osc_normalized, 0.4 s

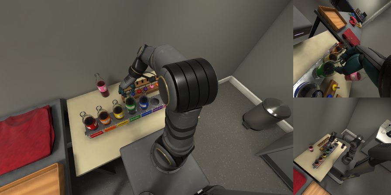R 373 54 227, 0 0 -100, 0 100 0, 18, tips 12 23 104, 18 54 105, 3 53 106. Base. Camera 4 128 733, 51 -24 -83, -43 -90 0

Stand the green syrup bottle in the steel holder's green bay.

[0.000, -0.002, -0.167, 0.000, 0.000, 0.000, 0.91, 0.000, 0.000, 0.000, 0.000, 0.000, 0.000, 0.000, 0.000, 0.000, 0.000, 0.000, 0.000]
